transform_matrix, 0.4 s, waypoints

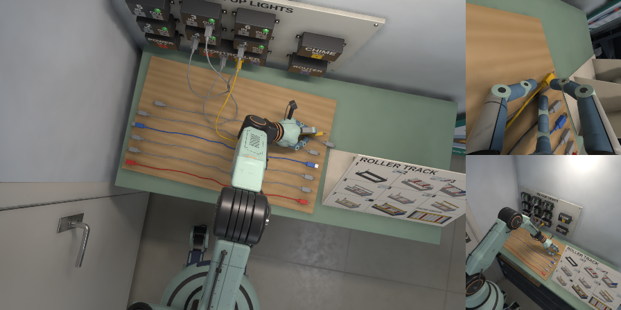R 555 -216 897, 21 -76 -62, -76 -52 38, 26, tips 0 -21 147, 18 10 147, -19 11 147. Base. Camera 347 27 2015, 8 -1 -100, 17 -98 2
matrix: 0.616 -0.760 0.208 0.555 -0.391 -0.524 -0.756 -0.216 0.684 0.385 -0.620 0.897; gripper: 0.026; thumb: 0.000 -0.021 0.147; index: 0.018 0.010 0.147; middle: -0.019 0.011 0.147
base: 0.000 0.000 0.000

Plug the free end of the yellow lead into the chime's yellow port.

matrix: 0.615 -0.761 0.206 0.546 -0.393 -0.523 -0.757 -0.217 0.684 0.384 -0.621 0.889; gripper: 0.027; thumb: 0.000 -0.021 0.146; index: 0.018 0.010 0.146; middle: -0.018 0.011 0.147
